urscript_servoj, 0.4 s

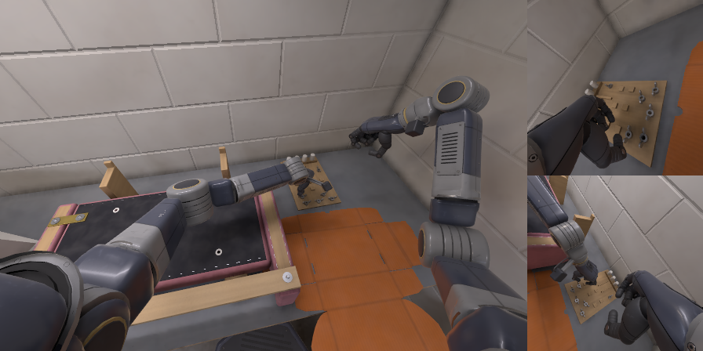R joints 25 64 -22 68 53 -101 -39, 603 -217 302, 0 0 -100, 61 79 0, 13, tips 17 27 106, 17 67 108, 6 43 74, -10 40 66, -21 39 60. L joints -2 62 -78 49 38 -48 38, 624 -72 61, 0 0 -100, -93 37 0, 13, tips 18 -27 107, 17 -67 108, 6 -43 74, -10 -40 66, -22 -39 60. Torso joints 660. Base. Camera 113 11 699, 66 11 -75, 16 -99 0
servoj([0.4298, 1.1237, -0.3764, 1.1815, 0.9321, -1.7656, -0.6891]) # right
rq_move(221) # right
set_thumb([0.017, 0.027, 0.106]) # right
set_index([0.017, 0.067, 0.108]) # right
set_middle([0.006, 0.043, 0.074]) # right
set_ring([-0.010, 0.040, 0.066]) # right
set_little([-0.021, 0.039, 0.060]) # right
servoj([-0.0283, 1.0752, -1.3638, 0.8465, 0.6715, -0.8406, 0.6695]) # left
rq_move(222) # left
set_thumb([0.018, -0.027, 0.107]) # left
set_index([0.017, -0.067, 0.108]) # left
set_middle([0.006, -0.043, 0.074]) # left
set_ring([-0.010, -0.040, 0.066]) # left
set_little([-0.022, -0.039, 0.060]) # left
set_torso([0.660])
set_base([0.000, 0.000, 0.0000])

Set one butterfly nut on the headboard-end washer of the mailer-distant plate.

rq_move(220) # right
set_ring([-0.010, 0.040, 0.067]) # right
set_little([-0.022, 0.039, 0.059]) # right
servoj([-0.0550, 1.0364, -1.3704, 0.7755, 0.6501, -0.7662, 0.6722]) # left
set_thumb([0.018, -0.028, 0.107]) # left
set_middle([0.006, -0.043, 0.075]) # left
set_base([0.000, 0.000, 0.0001])
